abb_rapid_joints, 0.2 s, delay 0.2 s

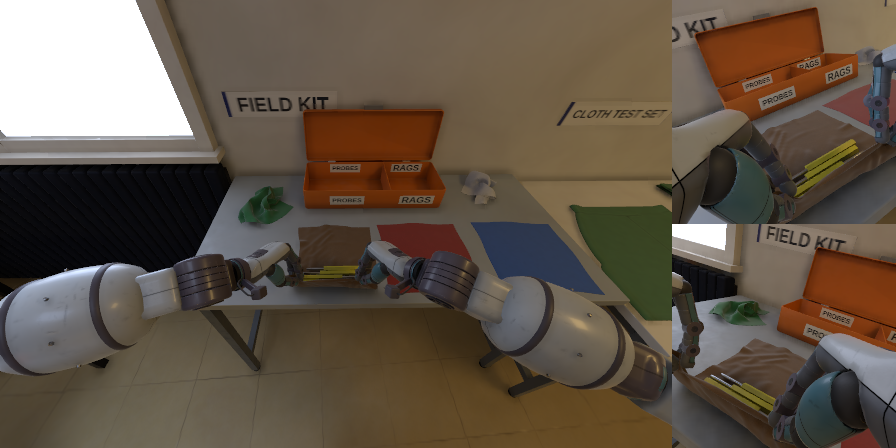R joints 47 53 -50 134 26 -57 62, 550 -72 895, 7 37 -93, 96 22 16, 0, tips 19 52 154, 31 60 154, 5 64 156. L joints 64 64 -70 134 25 -48 75, 547 109 894, 7 -37 -93, -96 21 -16, 0, tips 21 -52 152, 30 -68 155, 6 -64 153. Torso joints 483. Base. Head 0 45. Camera 195 0 1449, 71 0 -71, 0 -100 0
T_ROB_R: MoveAbsJ [47.5,53.5,-49.6,134.0,26.4,-57.0,62.4], vmax, fine, tool0;
T_ROB_R: g_MoveTo 0.0;
T_ROB_R: Set_thumb [19.4,51.7,153.6];
T_ROB_R: Set_index [31.3,60.2,154.0];
T_ROB_R: Set_middle [5.0,63.8,155.6];
T_ROB_L: MoveAbsJ [64.3,64.2,-69.6,134.3,24.6,-47.9,74.7], vmax, fine, tool0;
T_ROB_L: g_MoveTo 0.0;
T_ROB_L: Set_thumb [20.7,-51.7,151.7];
T_ROB_L: Set_index [29.9,-68.4,154.5];
T_ROB_L: Set_middle [5.7,-64.5,152.6];
Set_torso [482.8];
Set_base [0.0,0.0,0.0];
Set_head [0.1,45.1];

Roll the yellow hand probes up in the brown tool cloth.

T_ROB_R: MoveAbsJ [54.2,51.7,-50.2,129.2,41.1,-62.7,59.4], vmax, fine, tool0;
T_ROB_R: g_MoveTo 0.5;
T_ROB_R: Set_thumb [23.2,72.0,146.2];
T_ROB_R: Set_index [29.3,48.8,149.0];
T_ROB_R: Set_middle [6.7,55.9,151.5];
T_ROB_L: MoveAbsJ [72.0,62.4,-71.9,129.5,42.9,-50.5,68.5], vmax, fine, tool0;
T_ROB_L: g_MoveTo 0.3;
T_ROB_L: Set_thumb [23.1,-64.9,146.6];
T_ROB_L: Set_index [29.2,-56.2,149.7];
T_ROB_L: Set_middle [6.0,-63.2,152.2];
Set_base [-0.1,0.0,0.0];
